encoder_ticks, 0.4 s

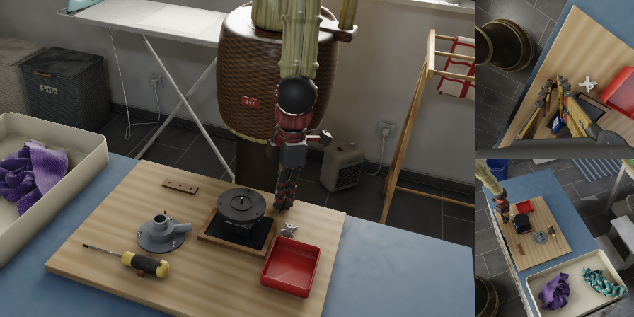R joints -26 27 46 86 0 21 77, 496 224 54, 0 0 -100, 78 62 -1, 11. Torso joints 414. Camera 1292 459 759, -74 -33 -59, -44 90 4
1757,2359,2575,3025,2047,2281,2927,11,414

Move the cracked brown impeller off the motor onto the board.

1756,2360,2575,3024,2045,2282,2928,22,414
